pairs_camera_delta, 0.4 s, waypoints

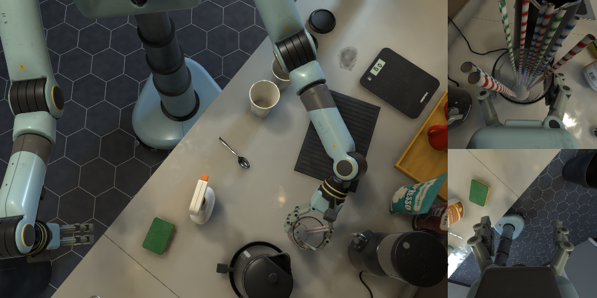R -378 209 855, 0 23 97, -99 12 -3, 104. L 211 234 958, -41 83 38, -88 -47 10, 85. Camera 1120, 0 -23 -97

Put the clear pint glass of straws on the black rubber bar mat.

R: position x=+0 y=-1 z=+0 | L: position x=+65 y=-132 z=+24 rotation rx=-0.2 ry=+2.0 rz=+8.6 grip=-10
